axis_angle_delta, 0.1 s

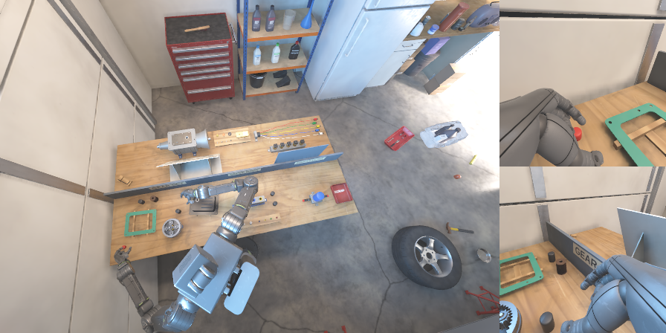R 453 -200 202, 16 61 -78, 97 -26 0, 30, tips 13 10 105, 12 69 106, 5 36 62, -9 33 56, -18 32 50. L 631 240 101, 33 -57 -75, -86 -51 0, 25, tips 13 -13 104, 13 -65 105, 5 -36 62, -9 -34 55, -18 -33 50. Base. Camera -4 -169 1447, 14 -34 -93, -88 -48 4

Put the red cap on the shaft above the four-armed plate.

right position: 0.0 0.0 0.0; gripper: 3.0; thumb: 0.0 0.0 0.0; index: 0.0 0.0 0.0; middle: 0.0 0.0 0.0; ring: 0.0 0.0 0.0; little: 0.0 0.0 0.0
left position: 2.7 4.0 -2.5; rotation: -0.04 -0.04 1.00 7.5; thumb: 0.0 0.0 0.0; index: 0.0 0.0 0.0; middle: 0.0 0.0 -0.1; ring: 0.0 0.0 0.0; little: 0.0 0.0 0.0
base: 0.0 0.0 0.0
